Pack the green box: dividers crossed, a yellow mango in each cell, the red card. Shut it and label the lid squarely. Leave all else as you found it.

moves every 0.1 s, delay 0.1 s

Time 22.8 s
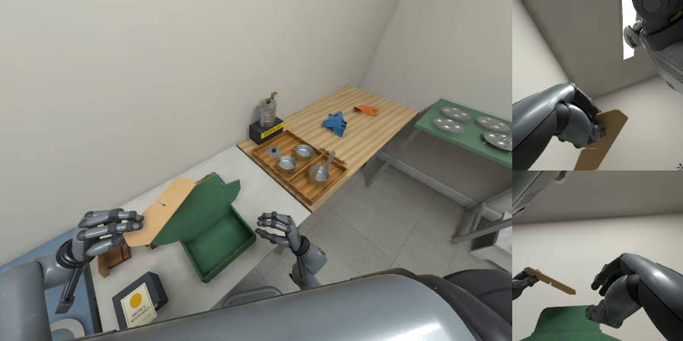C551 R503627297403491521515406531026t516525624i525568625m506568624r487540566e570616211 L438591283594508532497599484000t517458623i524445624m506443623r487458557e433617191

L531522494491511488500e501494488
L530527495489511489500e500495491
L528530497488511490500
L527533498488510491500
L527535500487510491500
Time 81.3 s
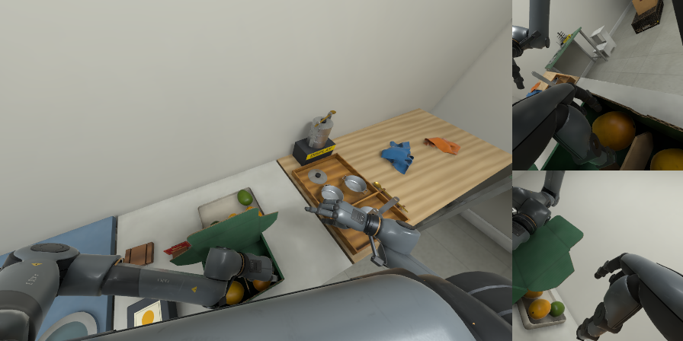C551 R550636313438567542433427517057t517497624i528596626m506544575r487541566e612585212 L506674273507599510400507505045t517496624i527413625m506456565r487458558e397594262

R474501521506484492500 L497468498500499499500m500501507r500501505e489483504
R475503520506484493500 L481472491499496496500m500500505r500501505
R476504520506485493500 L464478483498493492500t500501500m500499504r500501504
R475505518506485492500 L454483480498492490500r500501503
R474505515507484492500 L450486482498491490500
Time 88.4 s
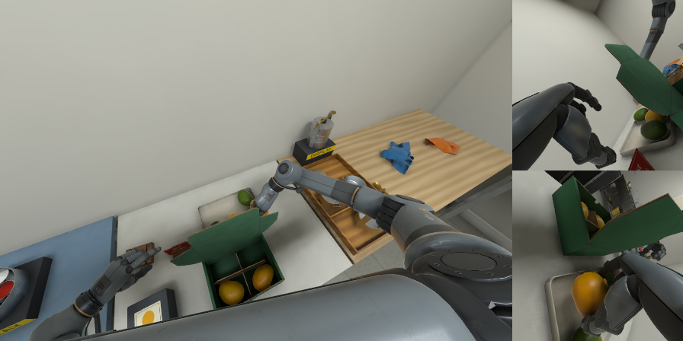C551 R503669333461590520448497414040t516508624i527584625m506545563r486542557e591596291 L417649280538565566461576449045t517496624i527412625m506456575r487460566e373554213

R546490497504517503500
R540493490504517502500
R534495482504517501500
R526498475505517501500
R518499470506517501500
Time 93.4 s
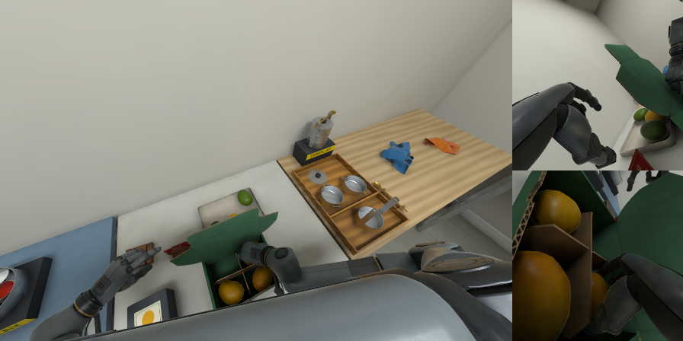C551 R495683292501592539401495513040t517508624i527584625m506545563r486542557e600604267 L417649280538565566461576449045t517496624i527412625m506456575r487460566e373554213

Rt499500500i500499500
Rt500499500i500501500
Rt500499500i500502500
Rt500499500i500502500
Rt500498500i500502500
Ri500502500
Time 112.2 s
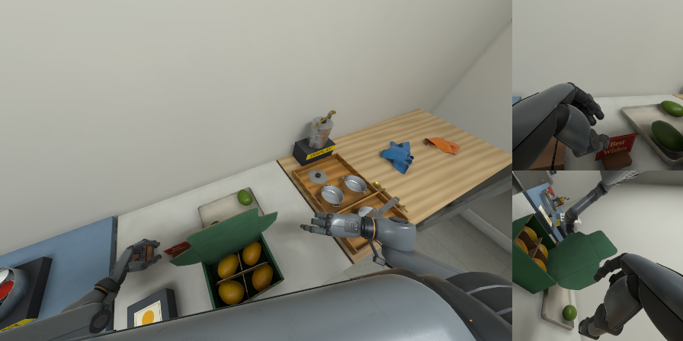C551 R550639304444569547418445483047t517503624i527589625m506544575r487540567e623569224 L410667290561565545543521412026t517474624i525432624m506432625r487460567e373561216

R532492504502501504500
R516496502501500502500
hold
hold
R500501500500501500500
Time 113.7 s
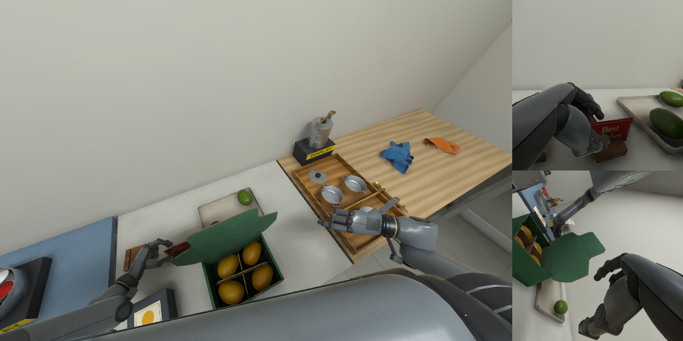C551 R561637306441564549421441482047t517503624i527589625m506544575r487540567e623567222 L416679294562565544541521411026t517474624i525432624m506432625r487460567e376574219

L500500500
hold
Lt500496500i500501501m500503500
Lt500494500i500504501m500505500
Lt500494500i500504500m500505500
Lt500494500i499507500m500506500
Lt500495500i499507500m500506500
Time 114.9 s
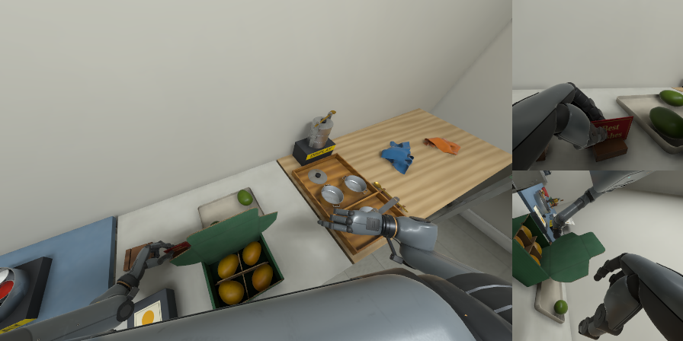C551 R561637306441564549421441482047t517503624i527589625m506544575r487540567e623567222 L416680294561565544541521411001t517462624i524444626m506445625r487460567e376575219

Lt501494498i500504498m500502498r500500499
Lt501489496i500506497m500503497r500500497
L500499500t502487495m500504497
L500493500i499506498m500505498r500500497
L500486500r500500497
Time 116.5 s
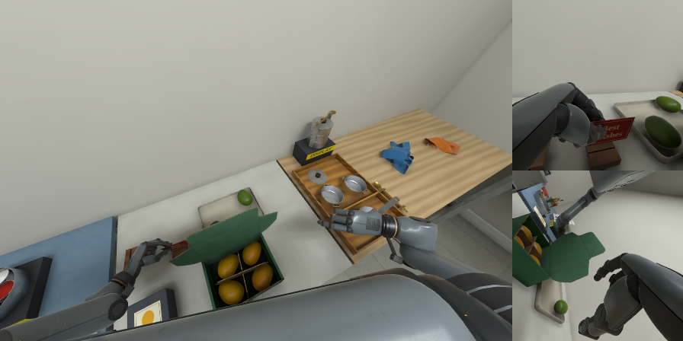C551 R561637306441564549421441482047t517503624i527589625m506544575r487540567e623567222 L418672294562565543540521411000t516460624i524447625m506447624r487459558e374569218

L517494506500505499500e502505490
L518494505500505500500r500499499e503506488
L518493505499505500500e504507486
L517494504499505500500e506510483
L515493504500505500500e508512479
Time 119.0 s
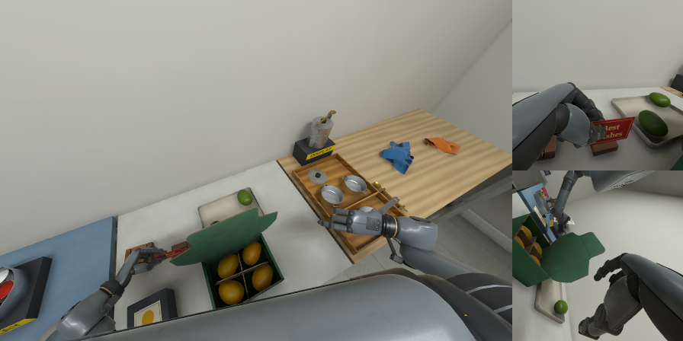C551 R561637306441564549421441482047t517503624i527589625m506544575r487540567e623567222 L415669287566565537537515408000t517460623i524446625m506447624r486458556e400588179

L500499500
hold
L499496493498502499500
L498487477494507496500
L499479464490511493500
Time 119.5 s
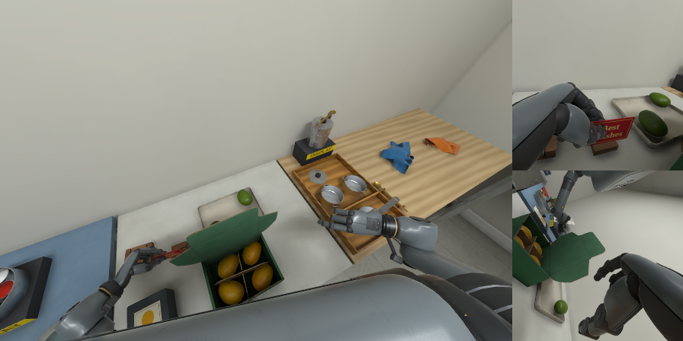C551 R561637306441564549421441482047t517503624i527589625m506544575r487540567e623567222 L415668285566565536537514408000t517460623i524446625m506447624r486458556e399586178

L504478462488512491500
L514481466487510491500
L528487470486507490500
L540494476486504490500
L549500484488499493500
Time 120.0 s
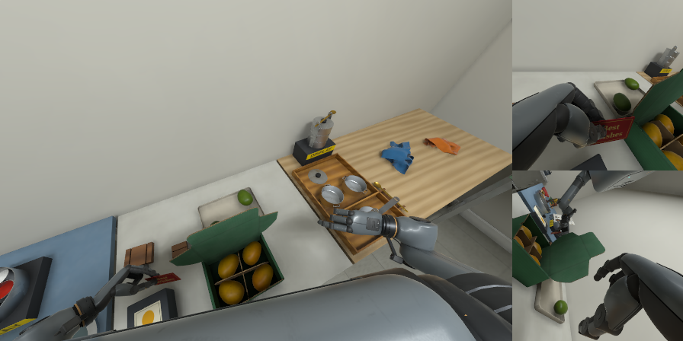C551 R561636306441564549421441482047t517503624i527589625m506544575r487540567e623567222 L422658266580559509520488403000t517460623i524446625m506447624r486458556e386561182

L553502491490496496500
L555501497492494498500
L555499501492493501500
L555496505493493503500
L555494509494493504500
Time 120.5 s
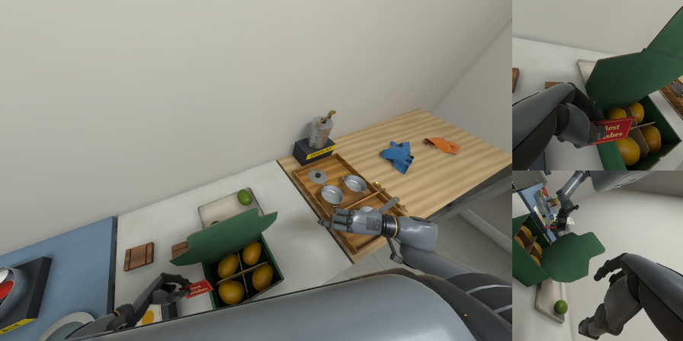C551 R561636306441564549421441482047t517503624i527589625m506544575r487540567e623567222 L450658261584554505526468409000t517460623i524446625m506447624r486458556e390565177

L554493513494493504500e528538488
L551493515494494504500
L545494517495496504500
L535496515496497502500
L518498509
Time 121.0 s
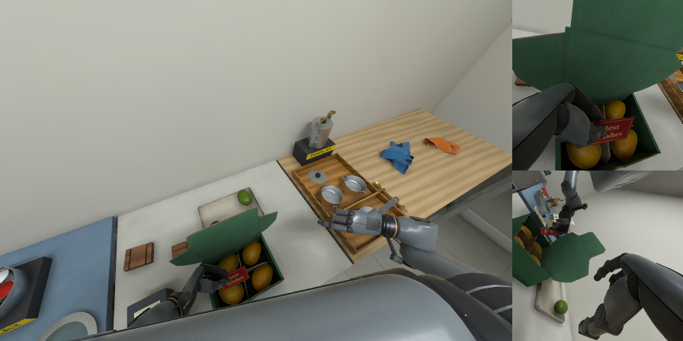C551 R561637306441564549421441482047t517503624i527589625m506544575r487540567e623567222 L479655269579560508538461416000t517460623i524446625m506447624r486458556e405586172

L504500502499500500500
hold
hold
hold
L500509500
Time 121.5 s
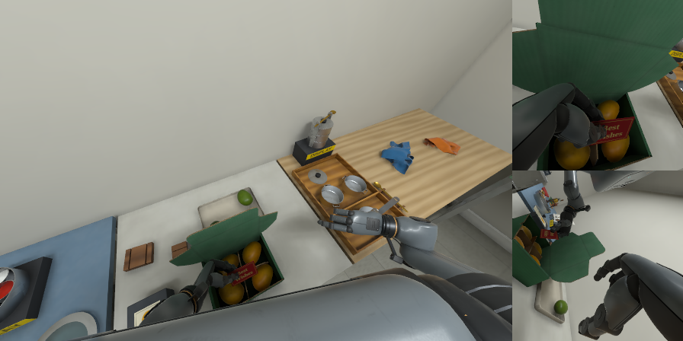C551 R561637306441564549421441482047t517503624i527589625m506544575r487540567e623567222 L483654271579561508539459418000t517460623i524446625m506447624r486458556e409591173

L500519500
L499521500
L499519499t501488496i500506498
L499516499
L500513500
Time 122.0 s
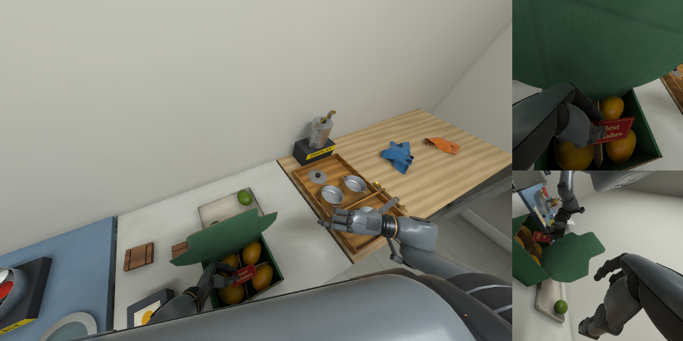C551 R561637306441564549421441482047t517503624i527589625m506544575r487540567e623567222 L483663271579561508539459418000t517460623i524446625m506447624r486458556e411594174

L500507500
hold
hold
L500500500
Lt501492497i500505498m500504498
Lt500497499i500502499m500501499
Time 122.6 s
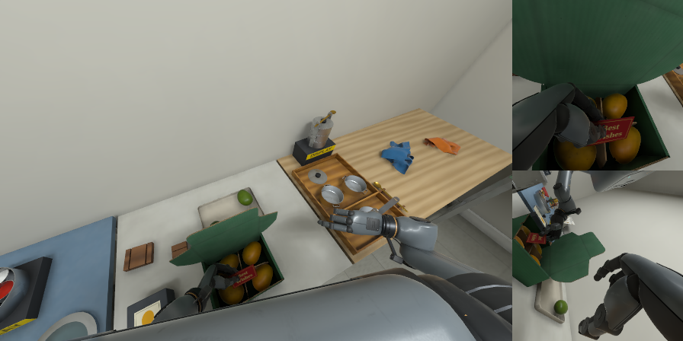C551 R561637306441564549421441482047t517503624i527589625m506544575r487540567e623567222 L483666271579561508539459418000t516460623i524446625m506447624r486458556e412595174

Lt500501500i500499500m500499500
Lt500501500i500498500
Lt500502500i500498500m500498500
Lt500502500i500498500m500497500
Lt500506500i501494500m500494500r500501502
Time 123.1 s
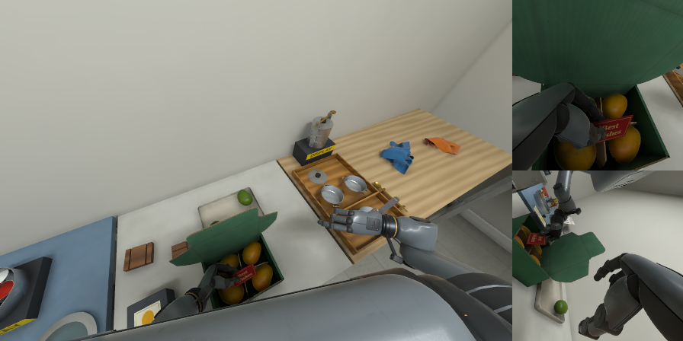C551 R561637306441564549421441482047t517503624i527589625m506544575r487540567e623567222 L483666271579561508539459418001t516462624i524444625m506445624r486458556e412595174

Lt500507500i501493500m500492500r500501505
Lm500494500r500500506
Lr500501505
Lr500501505
Lr500501504
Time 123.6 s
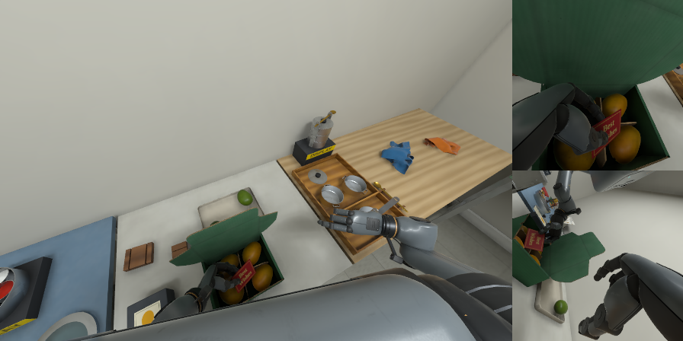C551 R561637306441564549421441482047t517503624i527589625m506544575r487540567e623567222 L483666271579561508539459418015t516469623i525437625m506437624r487459562e412595174

L499499500r500501503
L496493503r500500502
L494487507t501500500
L492484508e485496508
L493481508e485494507
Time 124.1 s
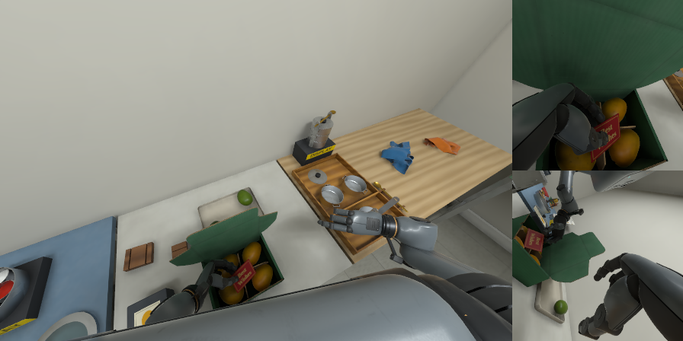C551 R561637306441564549421441482047t517503624i527589625m506544575r487540567e623567222 L481662272579561508539459418016t517469623i525437625m506437624r487460566e410594175

L495477506e488492504
L496475502501500501500e490490500
R501500500 L492482497506503502500e492485494
L487492493512507503500
L481501488515510503500
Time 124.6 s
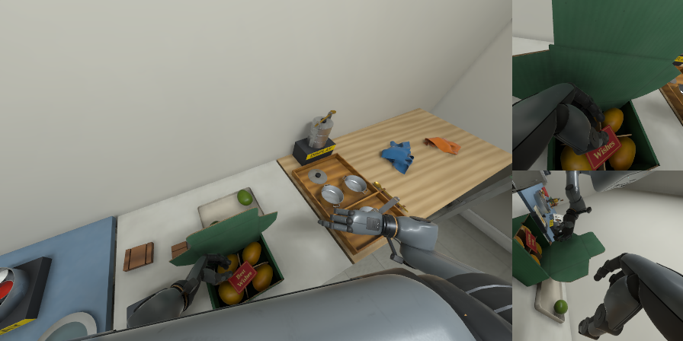C551 R561636306441564549421441482047t517503624i527589625m506544575r487540567e623567222 L477652273578562509538465414016t517469624i525437625m506437624r487460567e403589176

L475508484514512503500
L470514482513513503500
L467517481513512502500
L466517482513512503500
L466517485512512505500
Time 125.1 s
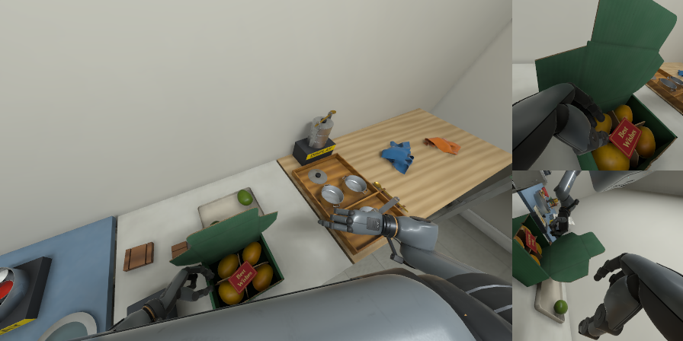C551 R561636306441564549421441482047t517503624i527589625m506544575r487540567e623567222 L462658264576564508518491402016t517469624i525437625m506437624r487460567e400576171

L466515490512511506500
L467512494513510508500
L469508499513508509500
L471505503513507510500
L472500507513506510500
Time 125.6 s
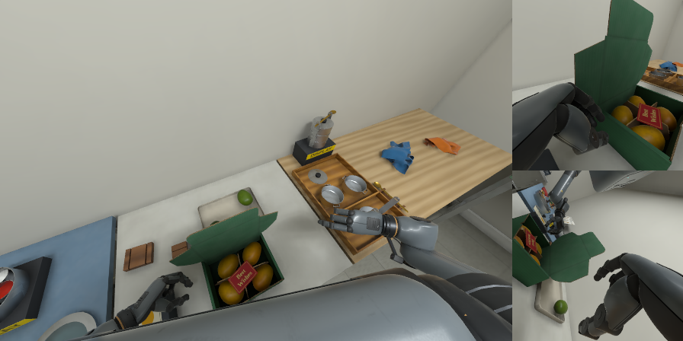C551 R561636306441564549421441482047t517503624i527589625m506544575r487540567e623567222 L444665261567573511499517401016t517469624i525437625m506437624r487460567e399574170

L473495510513505510500
L474491512514504510500e508505496
L474488512515504509500
L475484513516504508500
L475482514516503507500
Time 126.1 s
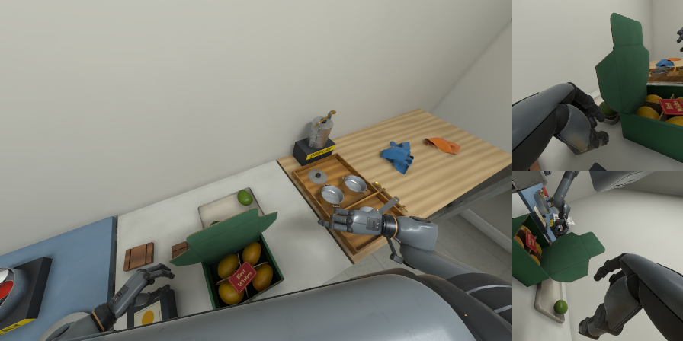C551 R561637306441564549421441482047t517503624i527589625m506544575r487540567e623567222 L428661267555579527485541410016t517469624i525437625m506437624r487460567e402576169

L475480514516502507500
L475479513517503507500
L475478511517503507500
L474477510517502507500
L474477508516502507500
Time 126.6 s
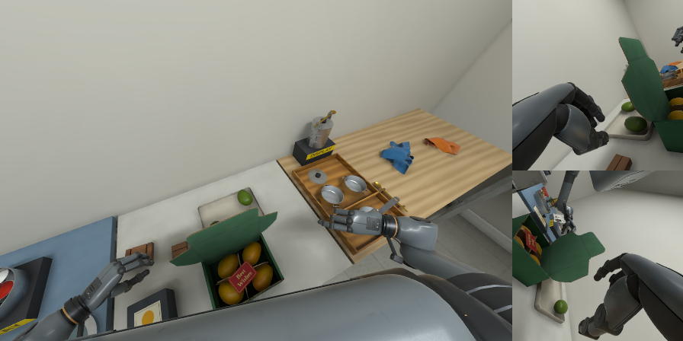C551 R561637306441564549421441482047t517503624i527589625m506544575r487540567e623567222 L414649274546575549473564428016t517469624i525437625m506437624r487460567e405579168

L474477507516502507500
L475477504515502507500
L478480501513502507500
L486488500508501505500
hold
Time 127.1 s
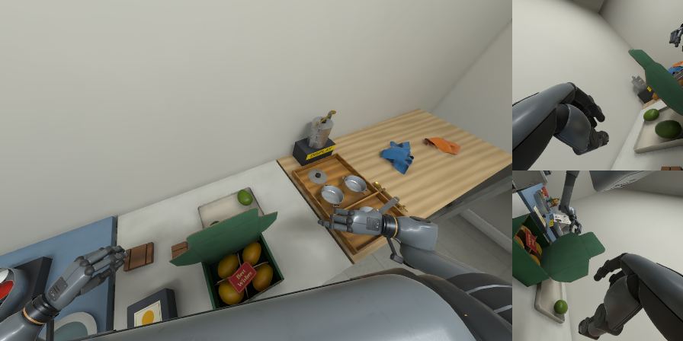C551 R561637306441564549421441482047t517503624i527589625m506544575r487540567e623567222 L400637277538565566461576448016t517469624i525437625m506437624r487460567e405581169

hold
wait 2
B499500501
B491500509
B477500524
R500499497 B462499542
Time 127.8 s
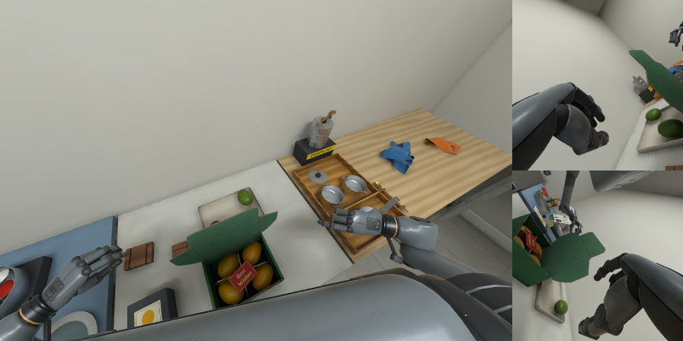C551 R561637306441564549421441482047t517503624i527589625m506544575r487540567e623567221 L400637276538564566461576449016t517469624i525437625m506437624r487460567e406581168

B452497554
R500497494 L500498492 B447497558
R500499498 B448497553
R501501502 B455498544
B468499532
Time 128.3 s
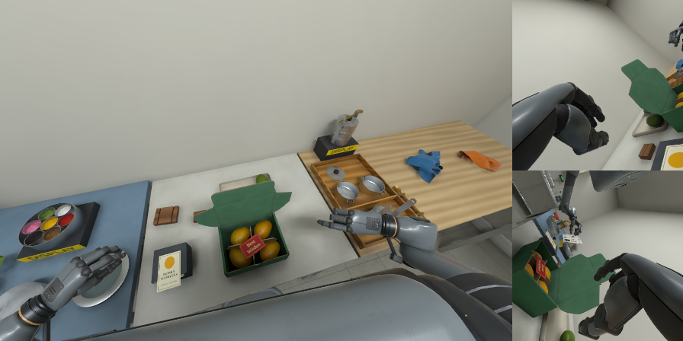C551 R561636307441564549421442482047t517503624i527589625m506544575r487540567e624567224 L400637277538564567461577449016t517469624i525437625m506437624r487460567e406581170

B485499515
R500501504 L500502506
hold
hold
hold
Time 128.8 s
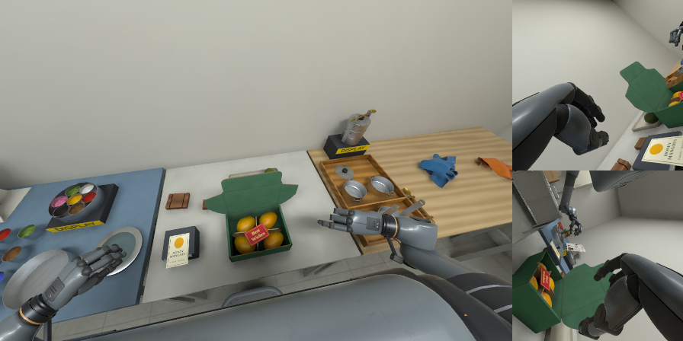C551 R561636306441564549421441482047t517503624i527589625m506544575r487540567e623567222 L400637277538564567461576449016t517469624i525437625m506437624r487460567e406581169

hold
hold
hold
hold
Ri500501500 B500500500
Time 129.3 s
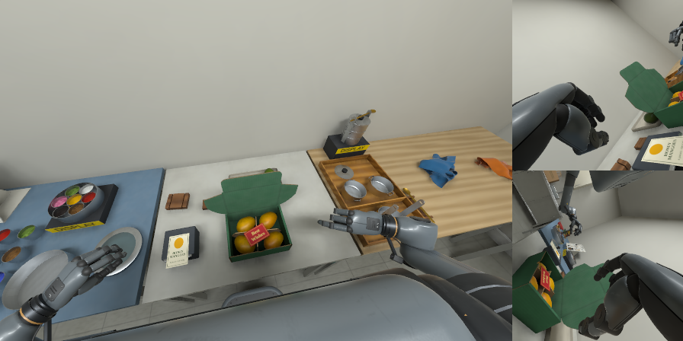C551 R561636306441564549421441482047t517503624i527589625m506544575r487540567e623567223 L400637277538564567461576449016t517469624i525437625m506437624r487460567e405581169

Rt500497500i500504500m500500507
Rt500492500i501507500m500507526
Rt500487499i501514499m500532545
Rt500487498i501513498m500556542
Rm500552524
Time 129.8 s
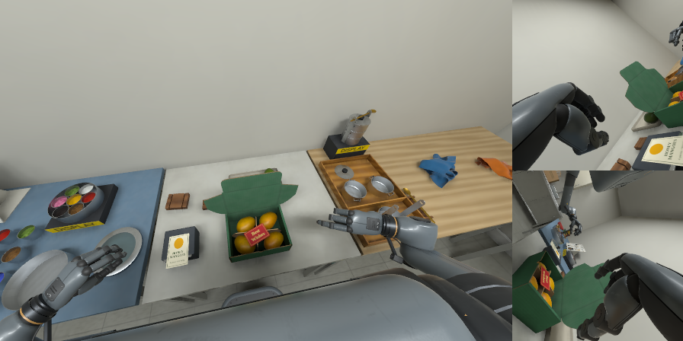C551 R561636306441564549421441482061t517496624i528597625m506550600r487540567e623567222 L400637277538564567461576449016t517469624i525437625m506437624r487460567e405581169

Rm500535506
Rm500516500
Rt500499500
hold
hold
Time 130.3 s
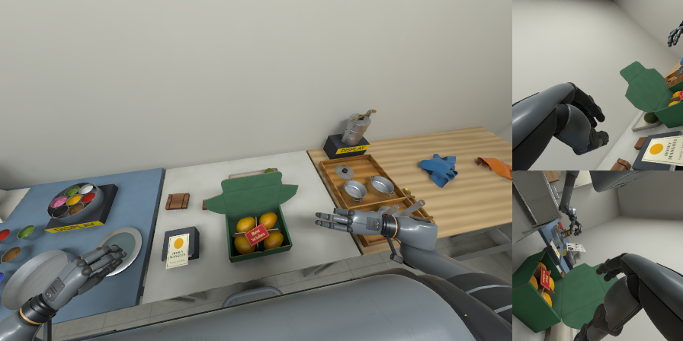C551 R561636306441564549421441482096t517487622i529606623m506606625r487540567e623567222 L400637277538564567461576449016t517469624i525437625m506437624r487460567e405581169

hold
R491491512493503500500t500504501i499491501m500496499 L512493504504498494500t500504500i500497500m500496500
R481483525486506499500t500509502i499485502m500491500 L525487508509496487500t500506500i501494500m500494500
R478479531483506499500t500511501i498484501m500489499 L530484509510495485500
R478479532482506499500t500512501i499486501m500488500 L529484509510495485500
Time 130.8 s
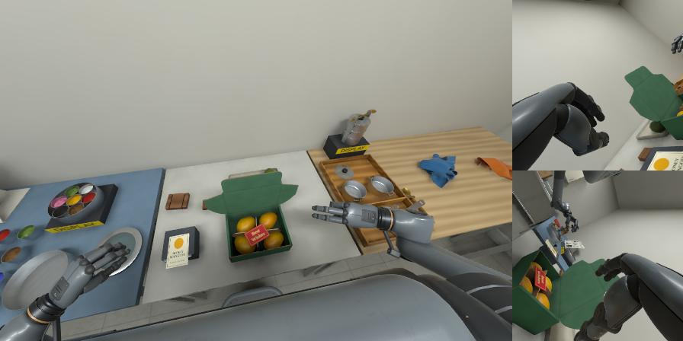C551 R557633311444570545420441492093t517491623i528598624m506603625r487540567e624565226 L406634279542556572470583453021t517472624i525434625m506434624r487460567e410585168

R477478531482506498500t500512500i499488500m500488500 L529484509510496484500
R477477529483506498500t500512500i499488500m500488500 L529483508510497484500
R477477528483506498500t500512500i499489500m500488500 L528483506510497484500
R478477527483507498500t500512500i499488500m500488500 L527483505510497484500
R480477525484508497500t500511500i500495500m500488500 L527483505509498484500
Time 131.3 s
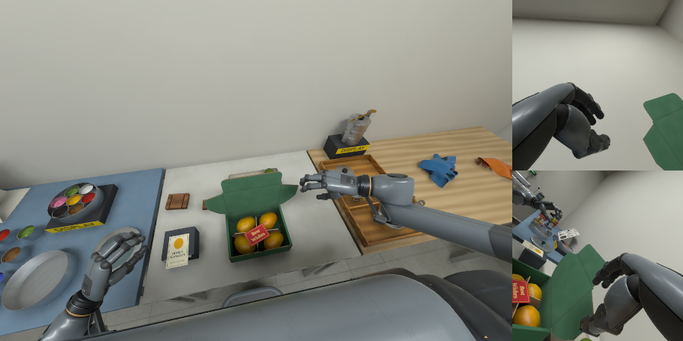C551 R545622327450583524419445520056t517509624i526578625m506584624r487540567e627555246 L422623283548528583499595468027t517475623i526431625m506431625r487460567e423593167

R480477521485509497500t500510500i499494500m500488500 L527482505508499484500
R483477517486511497500t500509500m500495500 L526482503508499483500
R484478514487512498500t500503500m500495500 L526482502509500483500
R487479510487513498500t500503500 L525481500508501483500
R489479508488514499500i500498500m500498500 L524481500507501483500
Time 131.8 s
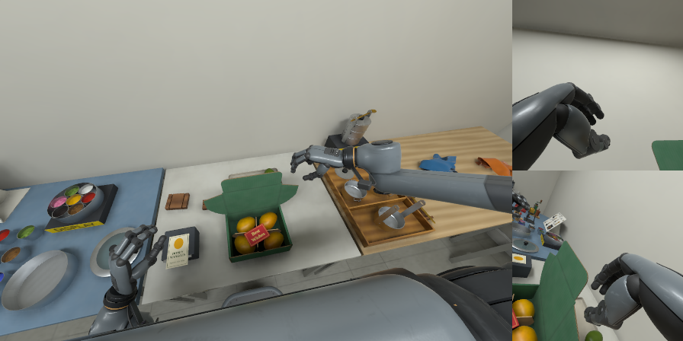C551 R535610337457590507422460549030t517523624i525569625m506571625r487540567e624539261 L436612286550498586530594485028t517475623i526431625m506431625r487460567e436599167

R491481505489515500500t500507499i500496499m500497499r500500499 L522481498507502483500
R492483503490515501500t500502500i500499500m500499500r500501500 L521481497507503483500
R494485502491515503500i500501500r500500501 L519481495506504483500
R497488502491515506500r500500501 L517482494506505483500
R500491504491513509500 L516483493505506483500
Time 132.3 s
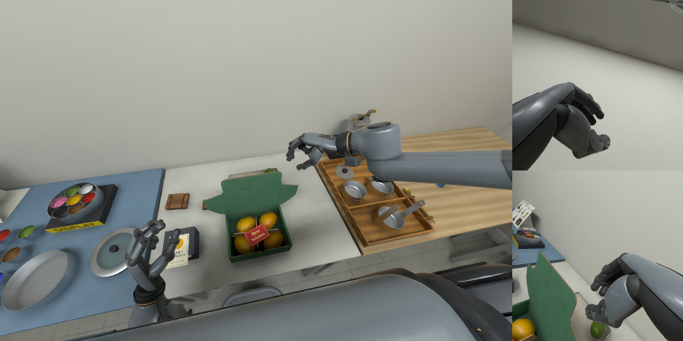C551 R531600339457590499440473575024t517526624i525567625m506568624r487541566e619525263 L448601285548470582559581494028t517475623i526431625m506431625r487460567e446600168

R502494505491511510500 L514483491504506483500
R502497505491510512500 L511483490504507484500
R501500505491508514500 L509485489503508484500
R498503503492507515500 L506487487502509484500e503489491
R498506503492507515500 L503488486502509484500
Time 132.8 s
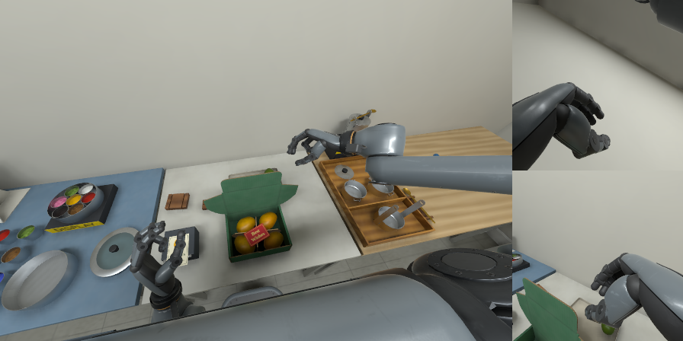C551 R530597341439579493461479590026t517525624i525568625m506568625r487540567e620526261 L455591279545449573580559491028t517475623i526431625m506431625r487460567e449597165

R495508500491506515500 L501490485501510484500
R494510498490505515500 L500493486501510484500
R489511495491505515500 L497496487500510484500
R487513493491505514500 L496499488499509484500
R490509494494504508500 L494502489499509484500
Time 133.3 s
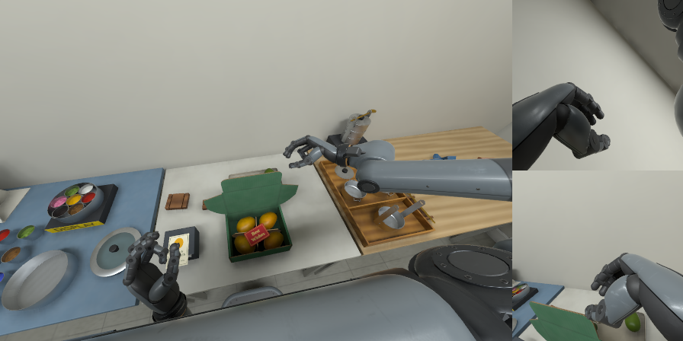C551 R526601340418557489477486596026t517525624i525568625m506568625r487540567e621532265 L455586271540435564591532476028t517475623i526431625m506431625r487460567e447590159

L492506490499509484500e486490495
R499499499500500500500 L491509492498508484500e478493497
L490512495497508483500e480494498
L488516498496508483500
L486519500495508484500
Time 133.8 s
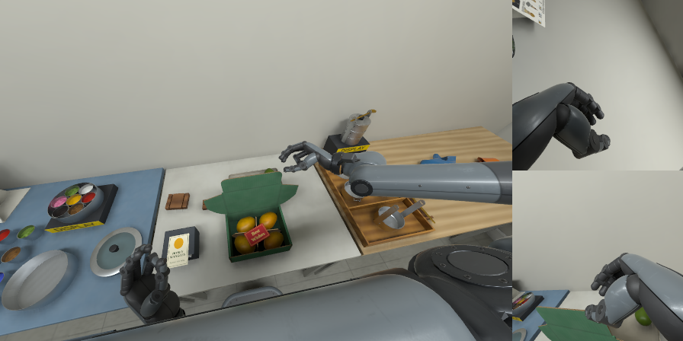C551 R523603339414550489481489598026t517525624i525568625m506568625r487540567e621534267 L450589266528426561592502460028t517475623i526431625m506431625r487460567e439585157

L484524505494508485500
L481527510492508486500
L478530519489508489500
L476530527487508494500
L479523532486509501500
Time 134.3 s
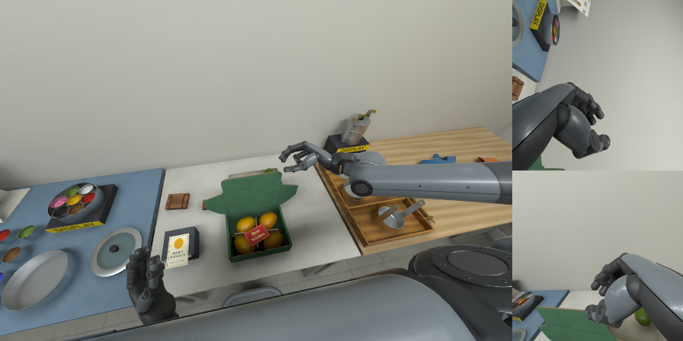C551 R523603339414550489481489598026t517525624i525568625m506568625r487540567e621534267 L440603271519428567581473448028t517475623i526431625m506431625r487460567e433584158

L483515534486508507500
L488508533487507512500
L493504531488507514500e501508505
L495502529489507515500e504510505
L497501527490507516500e501510506
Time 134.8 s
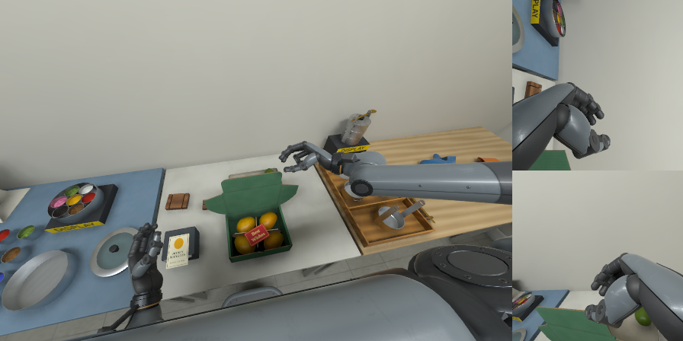C551 R523603339414550489481489598026t517525624i525568625m506568625r487540567e622534267 L433612289537449578577470443028t517475623i526431625m506431625r487460567e428589162

L499502525491507516500e499511508
L499504524492507516500
L501506523492507516500
L503508522492507515500
L504510521492507515500
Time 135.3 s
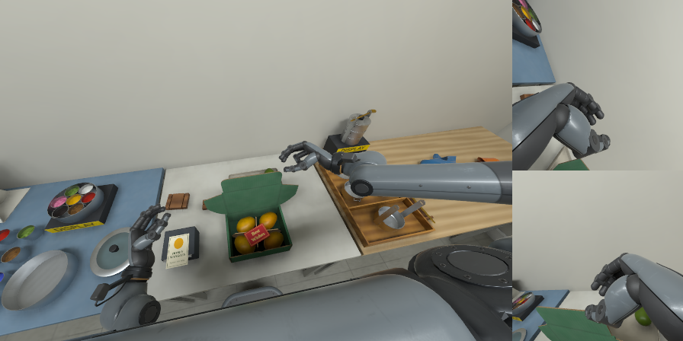C551 R523603339414550489481489598026t517525624i525568625m506568625r487540567e621534267 L433615303559477577576483437028t517475623i526431625m506431625r487460567e426595167

L506512520493508516500
L508516519493509515500
L509519518494509515500
L511524516494510515500
L513529515494511514500
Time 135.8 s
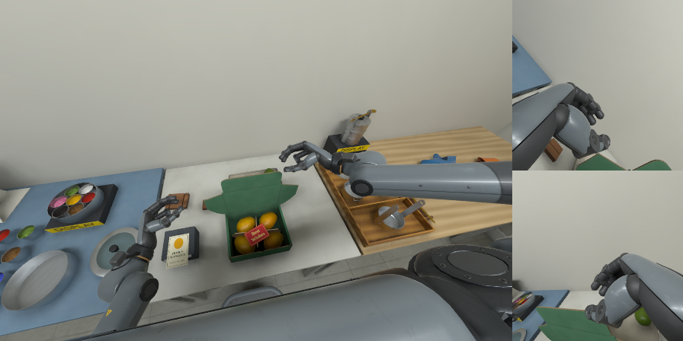C551 R523603339414550489481489598026t517525624i525568625m506568625r487540567e621534267 L437623314573505568568495427028t517475623i526431625m506431625r487460567e420602176

L513530512495511511500
L512528508495510509500
L507517504497506506500
R500500500 L502506501
hold
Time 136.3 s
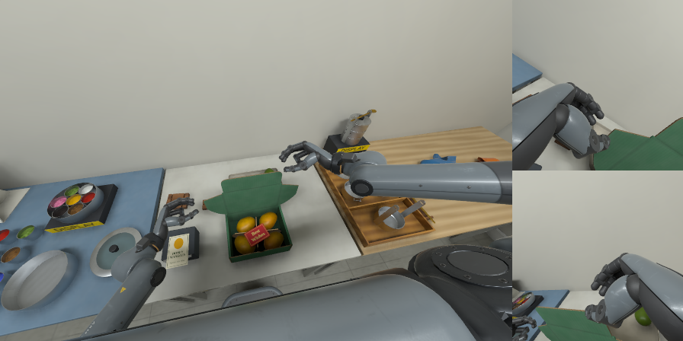C551 R523603338414550489481490598026t517525624i525568625m506568625r487540567e622534266 L444638319581525553554500416028t517475623i526431625m506431625r487460567e408604187

hold
R494509498 L500499500
R488518497
R486520497
R488518498e497511515
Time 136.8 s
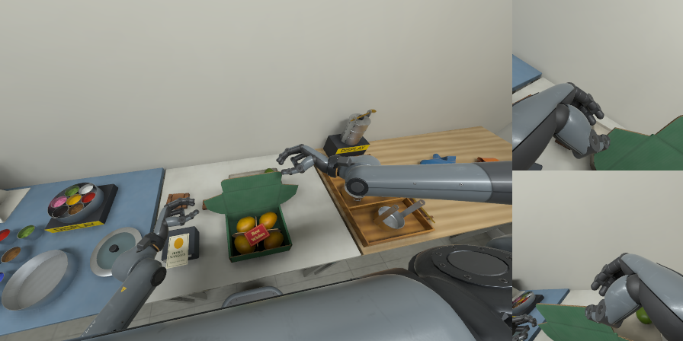C551 R520606338414550488481489598026t517525624i525568625m506568625r487540567e621537270 L444638319581526553554500416028t517475623i526431625m506431625r487460567e408604188

R490516498500500500500
R491514498
R495508499
R499502500
hold
